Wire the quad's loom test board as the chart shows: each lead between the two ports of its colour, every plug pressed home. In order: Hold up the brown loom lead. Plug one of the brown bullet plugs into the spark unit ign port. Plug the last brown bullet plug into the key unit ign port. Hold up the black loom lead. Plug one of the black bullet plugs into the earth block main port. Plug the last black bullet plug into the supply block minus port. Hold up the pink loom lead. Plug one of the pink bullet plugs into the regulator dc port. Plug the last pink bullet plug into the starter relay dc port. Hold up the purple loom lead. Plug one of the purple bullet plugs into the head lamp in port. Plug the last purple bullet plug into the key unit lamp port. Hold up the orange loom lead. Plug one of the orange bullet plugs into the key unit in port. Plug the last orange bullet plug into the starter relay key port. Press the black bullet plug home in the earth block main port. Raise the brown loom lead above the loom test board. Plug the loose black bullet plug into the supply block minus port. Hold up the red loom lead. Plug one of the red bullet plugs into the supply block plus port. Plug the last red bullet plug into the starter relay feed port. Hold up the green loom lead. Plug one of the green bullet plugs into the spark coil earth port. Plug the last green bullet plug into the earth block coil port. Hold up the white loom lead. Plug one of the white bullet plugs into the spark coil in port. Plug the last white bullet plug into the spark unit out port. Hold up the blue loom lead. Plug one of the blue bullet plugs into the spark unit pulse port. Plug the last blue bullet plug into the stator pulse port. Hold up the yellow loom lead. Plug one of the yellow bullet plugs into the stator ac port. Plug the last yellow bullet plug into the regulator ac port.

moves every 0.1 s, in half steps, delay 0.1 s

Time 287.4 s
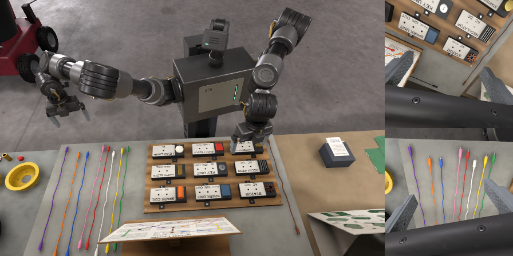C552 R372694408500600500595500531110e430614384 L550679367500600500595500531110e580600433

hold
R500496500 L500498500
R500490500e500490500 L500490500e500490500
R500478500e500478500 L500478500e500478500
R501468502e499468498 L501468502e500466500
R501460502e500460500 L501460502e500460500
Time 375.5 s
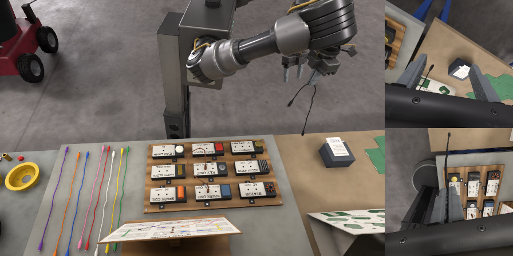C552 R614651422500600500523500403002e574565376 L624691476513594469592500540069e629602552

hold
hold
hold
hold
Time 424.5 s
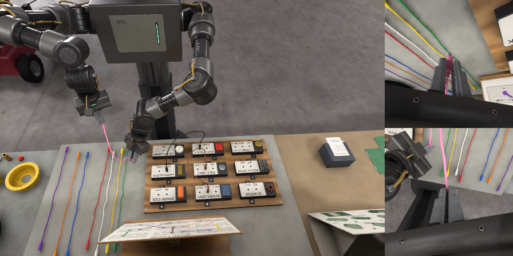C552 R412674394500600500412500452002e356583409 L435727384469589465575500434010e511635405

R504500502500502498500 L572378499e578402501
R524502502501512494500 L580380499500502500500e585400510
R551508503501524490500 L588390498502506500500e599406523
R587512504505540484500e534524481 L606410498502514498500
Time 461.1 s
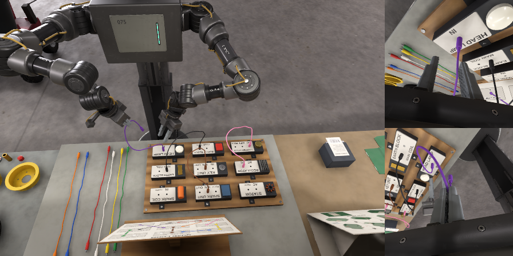C552 R434685400525593528425500566002e359604401 L460722415459585468562500422048e543641412

L453402514520500474500
L474432504521498470500
L490462501516498476500
L500482500509500487500
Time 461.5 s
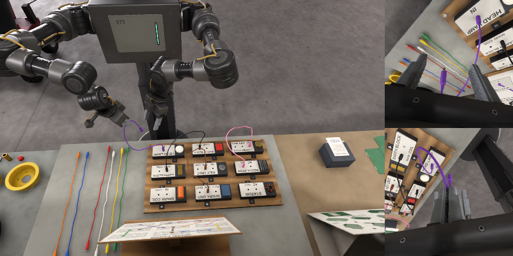C552 R433685400525593528425500566002e359604401 L451705417473594478562500422069e519615405

hold
hold
hold
hold
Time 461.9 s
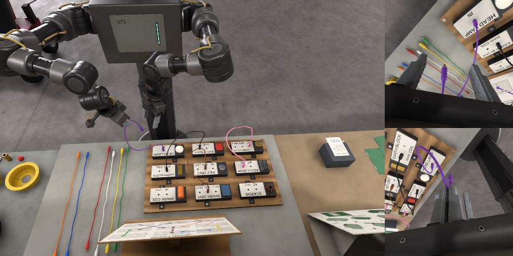C552 R434685400525593528425500566002e359604401 L452703417476595481562500422069e518613405

hold
hold
hold
hold
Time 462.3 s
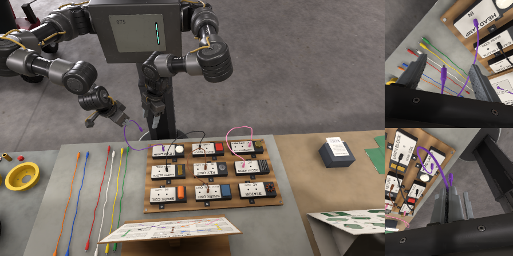C552 R434685400525593528425500566002e359604401 L451703417476595481562500422069e518613405

hold
hold
hold
L500500500
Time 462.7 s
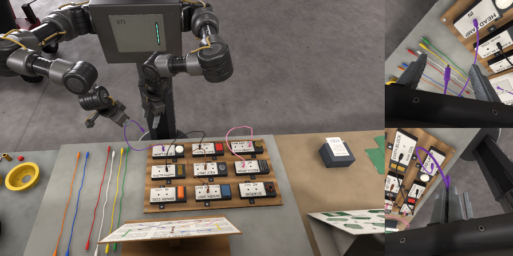C552 R434685400525593528425500566002e359604401 L451703417476595481562500422069e518613405

hold
hold
hold
hold
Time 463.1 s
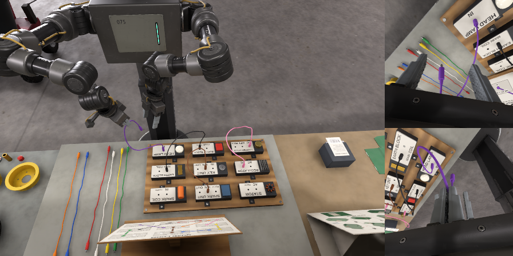C552 R434685400525593528425500566002e359604401 L452703417476595481562500422069e518613405

hold
hold
hold
hold
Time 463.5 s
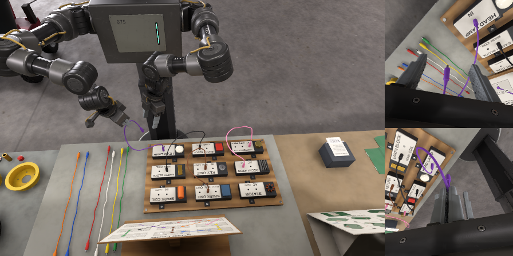C552 R434685400525593528425500566002e359604401 L452703417476595481562500422069e518613405

hold
hold
hold
hold
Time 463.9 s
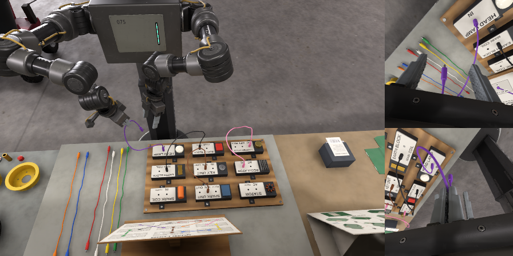C552 R434685400525593528425500566002e359604401 L452703417476595481562500422069e518613405

L487506487502500498474
L474514476504500496500
L465516469
L465516469502500498500
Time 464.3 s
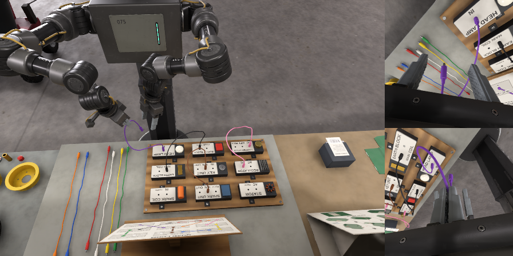C552 R434685400525593528425500566002e359604401 L448705414478596482562500422052e515615404

L469514473
L476510480
L487504489500500500500
hold
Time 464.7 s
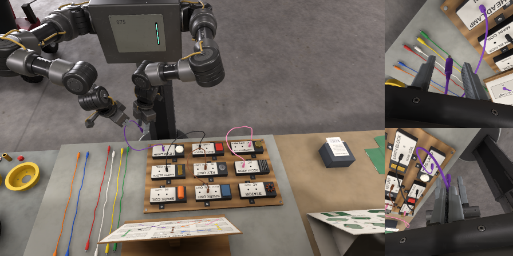C552 R434685400525593528425500566002e359604401 L442708409478596483562500422043e511618404

L498500500
L500500500500500500460
L500500500500500500460
L500500500500500500460
